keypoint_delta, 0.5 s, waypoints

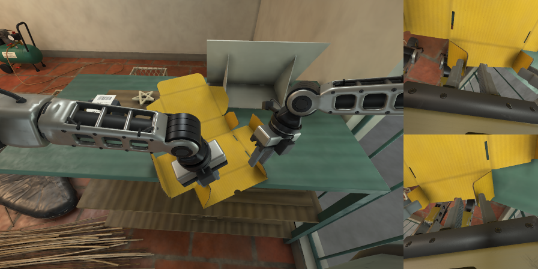R 161 429 279, -25 96 -11, 88 27 38, 30. L 20 428 221, 25 96 11, 88 -27 38, 30. Base. Head -12 49. Camera 1330, 0 75 66, 100 0 0

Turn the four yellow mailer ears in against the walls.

R518468470523518546561494562 L463454555468517508428500492 B499500500
